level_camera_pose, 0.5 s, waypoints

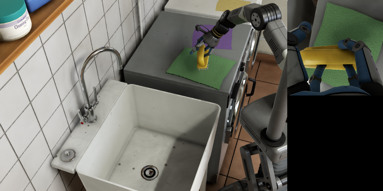R 202 1141 1433, -54 84 10, 71 39 58, 66, tips 0 -59 123, 16 0 123, 0 20 124, -22 0 124. Camera 2127, -5 71 71, 100 7 0
R550785608446584510571539558066t500500500i500500500m500500500r500500500

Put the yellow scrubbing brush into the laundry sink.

R550783608446584509571539558032t500525499i477500486m500477487r523500488
